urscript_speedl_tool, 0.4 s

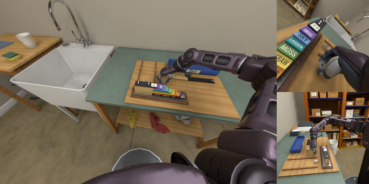R 156 413 408, 0 100 0, -97 0 23, 19, tips 12 24 104, 20 55 105, 5 55 104, -8 36 47, -18 35 43. Base. Camera 1305, 0 79 62, 100 0 0

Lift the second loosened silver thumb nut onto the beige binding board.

speedl(in_tool([0.000, 0.000, 0.035, 0.00, 0.00, 0.00]), a=5)
rq_move(241)
set_thumb([0.000, 0.000, 0.000])
set_index([0.000, 0.000, 0.000])
set_middle([0.000, 0.000, 0.000])
set_ring([0.000, 0.000, 0.000])
set_little([0.000, 0.000, 0.000])
set_base([0.000, 0.000, 0.000])
